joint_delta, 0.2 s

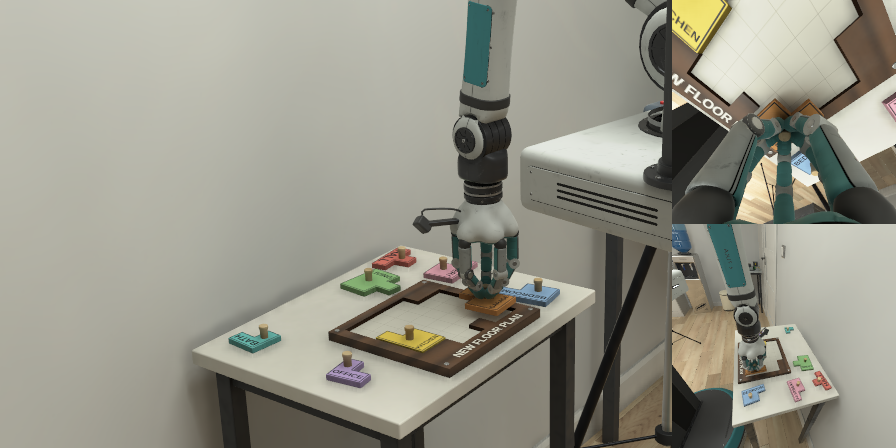R joints -3 46 127 0 7 87, 430 20 50, 0 0 -100, 11 -99 0, 9, tips 0 -11 146, 12 -4 146, 8 10 146, -7 10 146, -11 -3 146. Torso joints 812. Base. Camera -769 1165 752, 77 -55 -33, -60 -80 -6

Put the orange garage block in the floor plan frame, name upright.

R499500499498500507491t500505498i491503495m495493495r506494495l509503495 B500500500
